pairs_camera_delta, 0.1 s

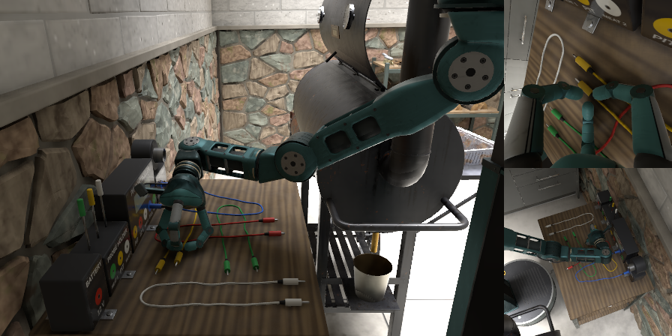R -149 172 813, -2 97 -24, 7 24 97, 18, tips 0 -17 137, 15 9 137, -15 8 137. Base. Camera 1354, -2 -93 -37

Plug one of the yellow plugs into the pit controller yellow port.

position x=+0 y=+7 z=+1 rotation rx=+0.0 ry=+0.0 rz=+0.1 grip=-1 thumb thumb_x=+0 thumb_y=+0 thumb_z=+0 index index_x=+1 index_y=+0 index_z=+0 middle middle_x=+0 middle_y=+0 middle_z=+0 | base forward=+0 left=+0 turn_left=+0.0
